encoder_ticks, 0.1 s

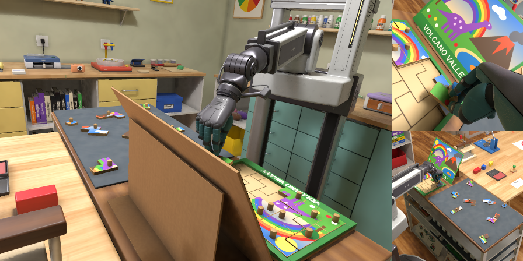R joints -4 80 18 0 -43 1, 649 63 79, 0 2 -100, 100 6 0, 4, tips 15 39 122, 24 60 122, 6 56 123, -8 30 72, -17 31 64. Torso joints 645. Base. Camera 1194 398 360, -76 -56 -34, -62 78 9
1999,2958,18,2052,1560,2059,4,15,39,122,24,60,122,6,56,123,-8,30,72,-17,31,64,645,0,0,2048

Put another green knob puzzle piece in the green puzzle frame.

1957,2957,16,1922,1547,2274,0,15,44,120,23,56,121,6,55,122,-8,30,72,-17,31,65,645,0,0,2048
